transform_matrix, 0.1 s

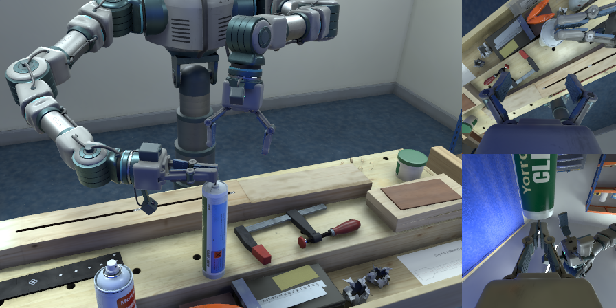R 667 -138 247, 38 92 0, -92 38 1, 3. L 617 -67 258, 22 -13 -97, -50 -87 0, 96. Base. Camera 1361 -336 722, -81 28 -51, 31 95 3
right matrix: -0.006 -0.923 0.385 0.667 0.008 0.385 0.923 -0.138 -1.000 0.008 0.005 0.247; gripper: 0.003
left matrix: 0.839 -0.496 0.223 0.617 -0.478 -0.868 -0.132 -0.067 0.259 0.005 -0.966 0.258; gripper: 0.096
base: 0.000 0.000 0.000

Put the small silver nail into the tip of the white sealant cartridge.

right matrix: -0.006 -0.923 0.385 0.667 0.008 0.385 0.923 -0.138 -1.000 0.009 0.005 0.244; gripper: 0.000
